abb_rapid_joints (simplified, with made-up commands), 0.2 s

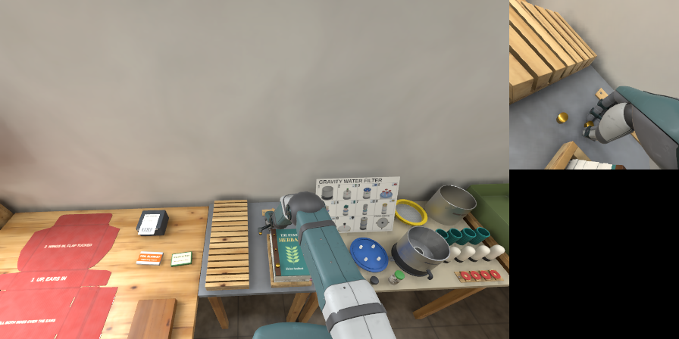R joints -18 86 71 -10 0, 641 202 16, -6 -2 -100, 95 30 -7, 10, tips 15 34 125, 22 60 126, 4 58 126. Torso joints 873. Base. Camera 21 185 1028, 71 11 -70, 15 -99 0
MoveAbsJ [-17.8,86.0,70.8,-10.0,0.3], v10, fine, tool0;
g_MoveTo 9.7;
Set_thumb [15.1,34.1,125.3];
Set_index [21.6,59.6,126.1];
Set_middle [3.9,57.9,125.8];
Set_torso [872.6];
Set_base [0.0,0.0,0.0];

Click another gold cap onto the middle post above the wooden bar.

MoveAbsJ [-17.7,86.1,70.7,-9.8,0.2], v10, fine, tool0;
g_MoveTo 0.0;
Set_thumb [15.5,39.4,123.7];
Set_index [20.5,56.2,125.0];
Set_middle [3.9,56.9,124.8];
